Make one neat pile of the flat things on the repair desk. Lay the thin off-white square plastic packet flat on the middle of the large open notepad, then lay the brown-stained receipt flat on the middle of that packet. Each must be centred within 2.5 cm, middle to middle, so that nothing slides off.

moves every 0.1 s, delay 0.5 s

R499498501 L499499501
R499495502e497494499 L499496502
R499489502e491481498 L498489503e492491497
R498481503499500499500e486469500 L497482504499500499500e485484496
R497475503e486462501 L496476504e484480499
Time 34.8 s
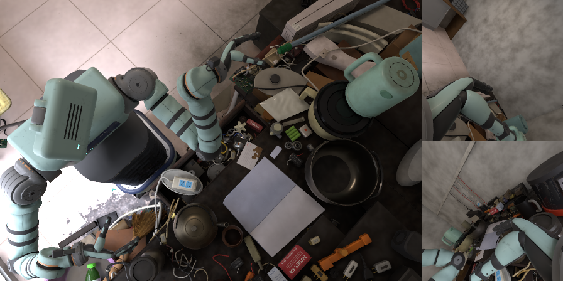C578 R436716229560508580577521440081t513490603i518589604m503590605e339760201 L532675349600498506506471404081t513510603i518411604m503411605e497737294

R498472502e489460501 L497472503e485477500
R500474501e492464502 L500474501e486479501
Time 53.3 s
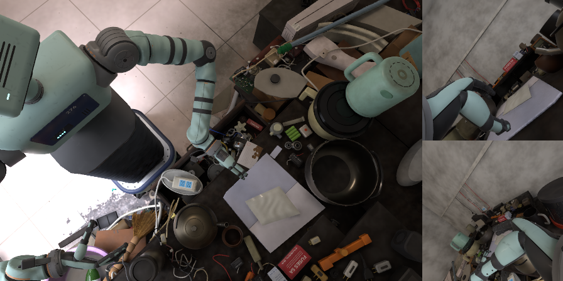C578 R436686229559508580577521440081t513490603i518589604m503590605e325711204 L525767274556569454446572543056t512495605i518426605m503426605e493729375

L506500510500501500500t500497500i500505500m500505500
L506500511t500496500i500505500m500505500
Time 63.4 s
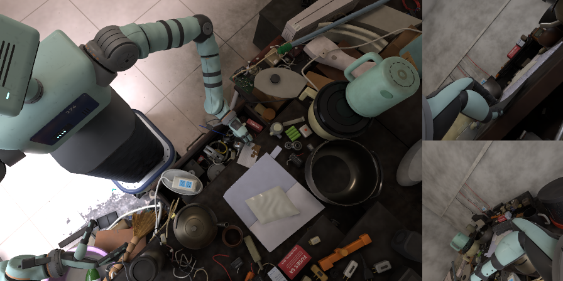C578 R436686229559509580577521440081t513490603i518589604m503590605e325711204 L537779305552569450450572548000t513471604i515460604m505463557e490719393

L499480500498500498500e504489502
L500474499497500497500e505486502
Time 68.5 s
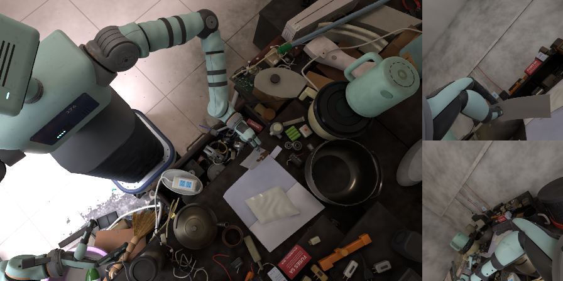C578 R436686229559509580577521440081t513490603i518589604m503590605e325711204 L543753293559556442459583539000t512471604i515460604m505463557e495712391

L515504457
L513506461
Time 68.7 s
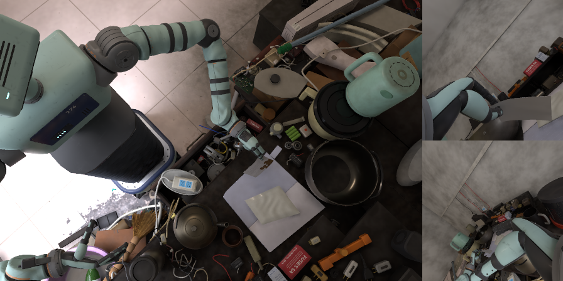C578 R436686229559509580577521440081t513490603i518589604m503590605e325711204 L547753282560555442460583538000t512471604i515460604m505463557e497718380

L511508467
L508507476
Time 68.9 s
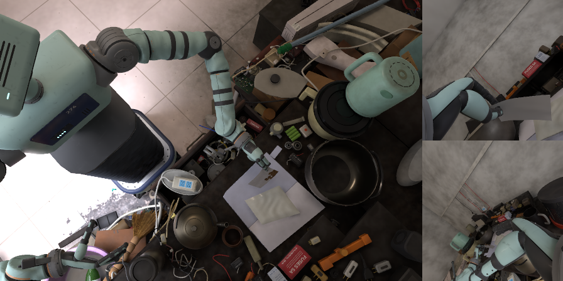C578 R436686229559509580577521440081t513490603i518589604m503590605e325711204 L550754272560555442461584538000t512471604i515460604m505463557e498722371

L505506484
L503509495
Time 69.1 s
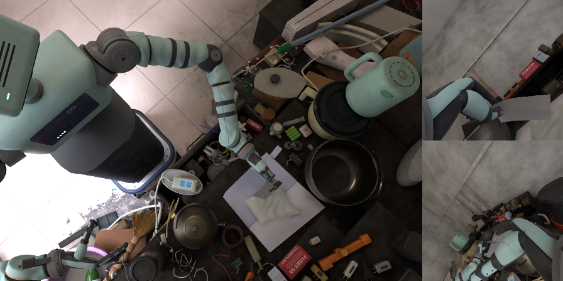C578 R436686229559509580577521440081t513490603i518589604m503590605e325711204 L554755262560554441461584537000t512471604i515460604m505463557e498725360

L501513504
L500517509
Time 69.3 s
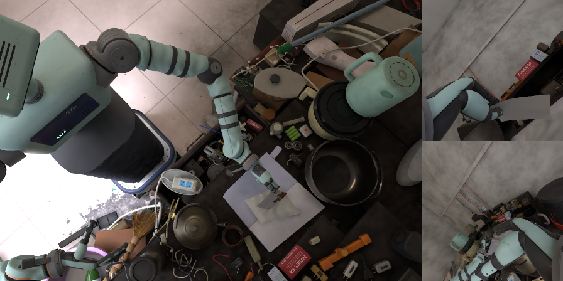C578 R436686229559509580577521440081t513490603i518589604m503590605e325711204 L557757254560554441461584537000t512471604i515460604m505463557e497727351

L500518510
L500516509
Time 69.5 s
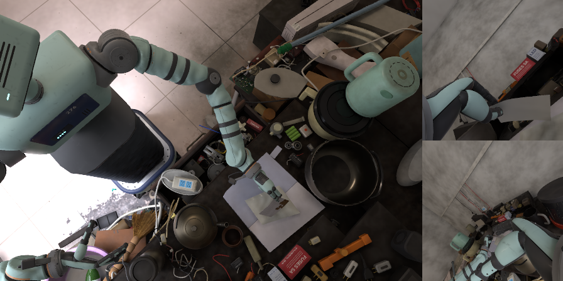C578 R436686228559509580577521440081t513490603i518589604m503590605e325711204 L558758249560554441461584538000t512471604i515460604m505463557e497727348

L499513508
L499510507
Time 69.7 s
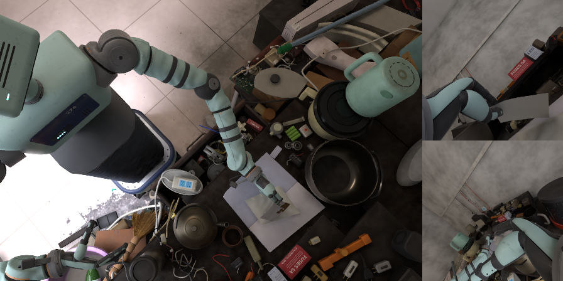C578 R436686229559508580577521440081t513490603i518589604m503590605e325711204 L559761248560554441461584538000t512471604i515460604m505463557e496728344

L499506506
L499502504
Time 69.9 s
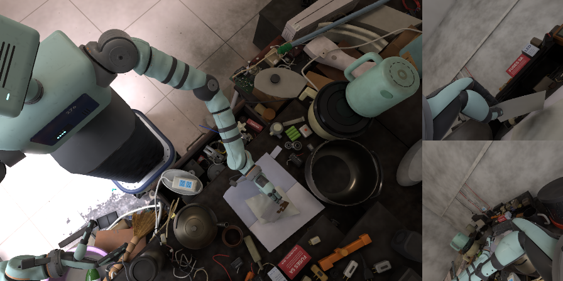C578 R436686229559508580577521440081t513490603i518589604m503590605e325711204 L559764249560554441461584538000t512471604i515460604m505463557e495729344

hold
hold
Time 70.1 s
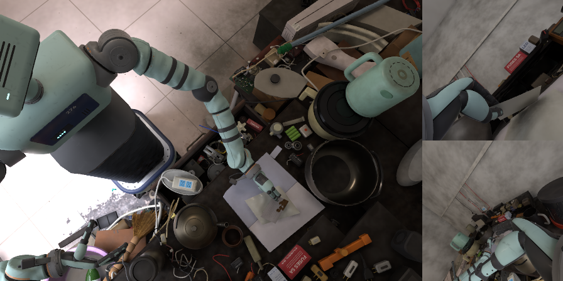C578 R436686229559508580577521440081t513490603i518589604m503590605e325711204 L560768251560554441461584538000t512471604i515460604m505463557e494730344

hold
hold
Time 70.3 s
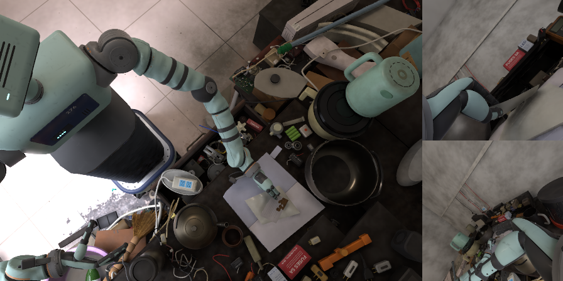C578 R436686229559508580577521440081t513490603i518589604m503590605e325711204 L560771253560554441461584537000t512471604i515460604m505463557e494731343

hold
hold
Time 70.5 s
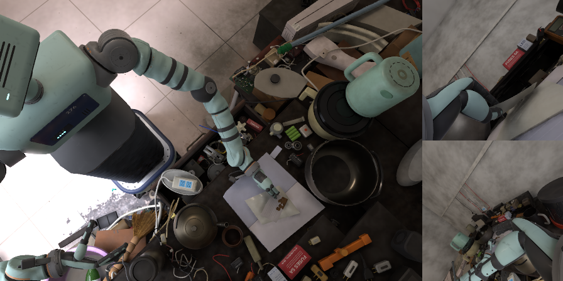C578 R436686229559508580577521440081t513490603i518589604m503590605e325711204 L559772253560554441461584538000t512471604i515460604m505463557e493731344

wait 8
L500497500503500502500t500499500i500502500e504495500
L502495499506500505500t500510501i498487503m500500502
L502494498508500508500t500522501i498472503m500500504
L503493498509500510500t500525500i498471501m500500505
L504493496510500511500i499475498m500500503
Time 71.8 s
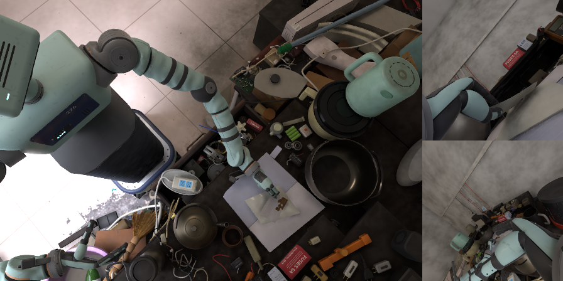C578 R436686229559508580577521440081t513490603i518589604m503590605e325711204 L560772253560554441461584538000t513471604i515460604m505463557e493731344

L504493495510500510500
L503495496508500509500
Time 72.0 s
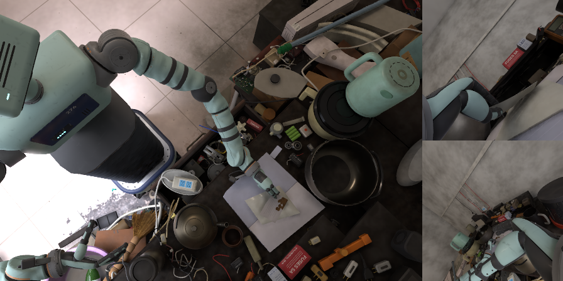C578 R436686229559508580577521440081t513490603i518589604m503590605e325711204 L560772253560556442460583539000t513471604i515460604m505463557e494730344

L503497498506500508500
L499497502504500505500
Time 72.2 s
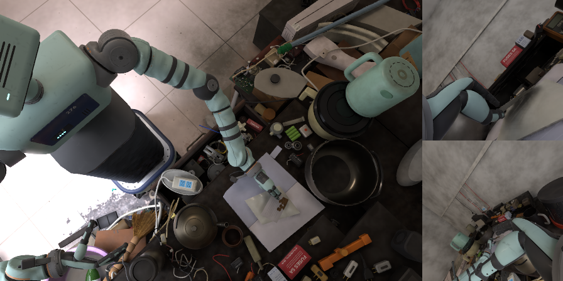C578 R436686229559508580577521440081t513490603i518589604m503590605e325711204 L560772253556563446455578544011t513480605i513448607m505463559e495729345

L493498507
L487498512
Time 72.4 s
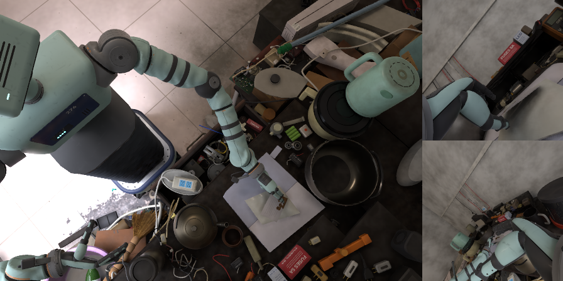C578 R436686229559508580577521440081t513490603i518589604m503590605e325711204 L561770252549573453448568551037t512495605i513428606m505463562e499724345

L483496516
L478492521499500498500
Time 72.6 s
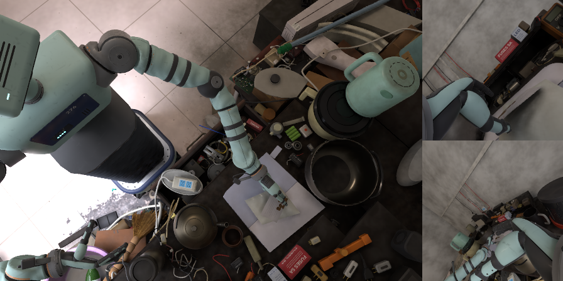C578 R436686229559508580577521440081t513490603i518589604m503590605e325711204 L562770251545578457444562554041t512497605i512424605m505463562e501720343

L474488525497500497500
L473482526495500496500
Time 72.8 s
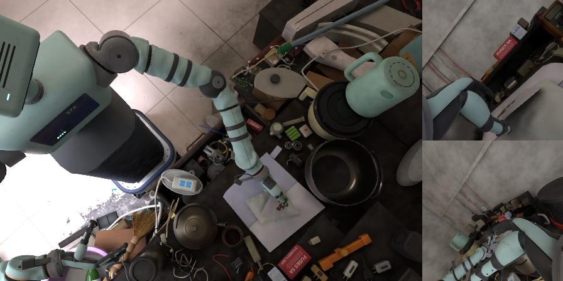C578 R436686228559508580577521440081t513490603i518589604m503590605e325711204 L562770251543580459442559556042t513498605i512423605m505463562e502718345

L474478526495500495500
L477478523495501494500
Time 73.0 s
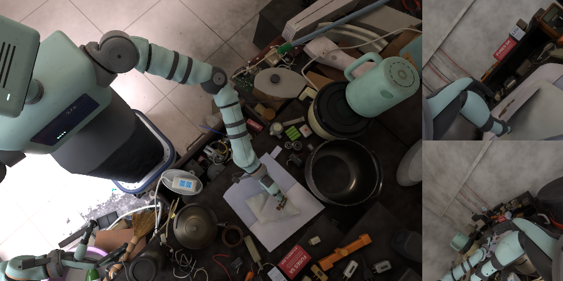C578 R436686229559508580577521440081t513490603i518589604m503590605e325711204 L558770254543580459442559556042t513498605i512423605m505463562e503717350

L480480519495501495500
L484483514495500496500
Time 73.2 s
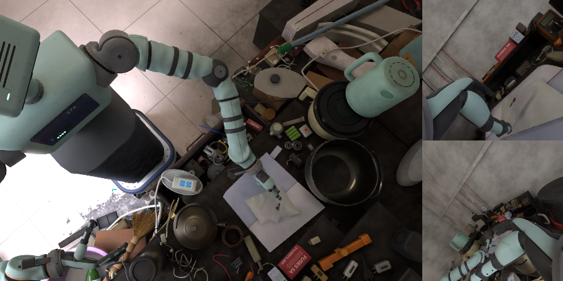C578 R436686229559508580577521440081t513490603i518589604m503590605e325711204 L553768259544579458443561555042t513498605i512423605m505463562e503716358

L489487510497500497500
L494493506498500498500
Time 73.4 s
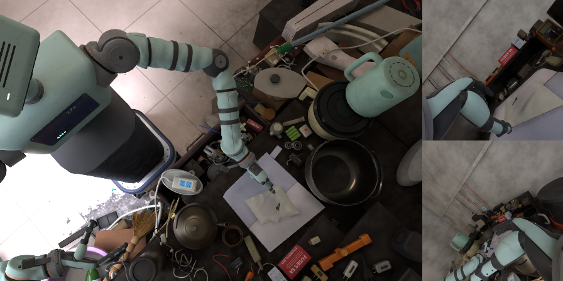C578 R436686229559508580577521440081t513490603i518589604m503590605e325711204 L548764265547576455445565553042t513498605i512423605m505463562e503715366

hold
L499498500
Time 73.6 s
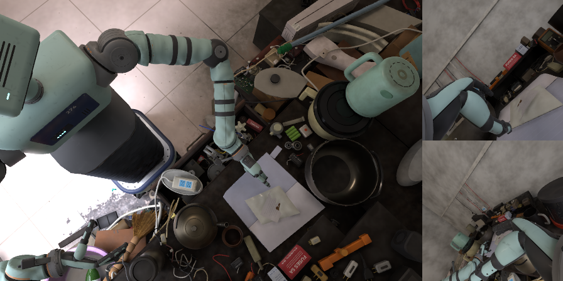C578 R436686229559508580577521440081t513490603i518589604m503590605e325711204 L544760269549574453447568551042t513498605i512423605m505463562e503714369

hold
hold
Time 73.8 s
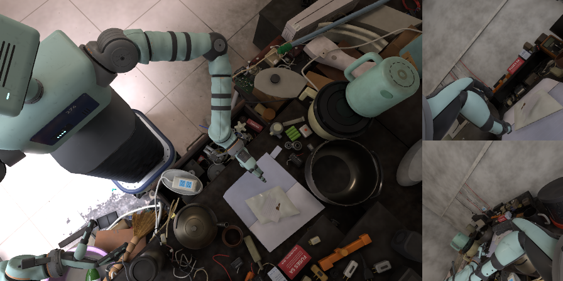C578 R436686229559508580577521440081t513490603i518589604m503590605e325711204 L540756272551570451449571549042t513498605i512423605m505463562e502713373

hold
hold
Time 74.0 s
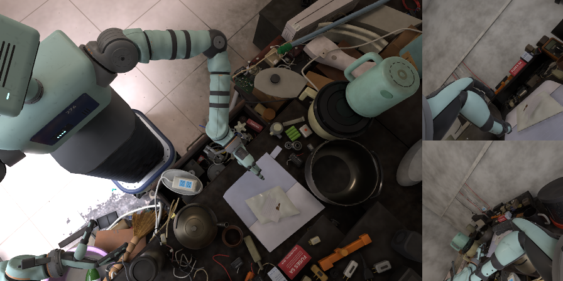C578 R436686229559508580577521440081t513490603i518589604m503590605e325711204 L539755273552569450450572548042t513498605i512423605m505463562e502712375

hold
hold
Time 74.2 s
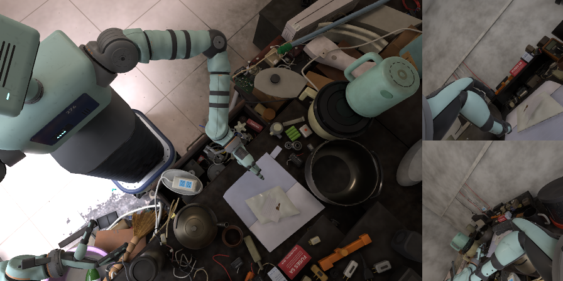C578 R436686229559508580577521440081t513490603i518589604m503590605e325711204 L539755273552569450450573548042t513498605i512423605m505463562e502712375

hold
hold
